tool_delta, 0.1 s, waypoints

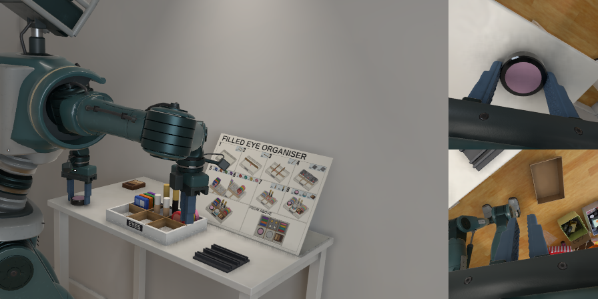R -60 445 1153, 0 100 0, 52 0 -86, 13. L -454 587 1630, 0 100 -1, -92 0 39, 57. Base. Camera 604, 2 23 97, 100 -7 0

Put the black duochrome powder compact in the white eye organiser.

R500499500500500500500 L508467478499500491495 B500500500
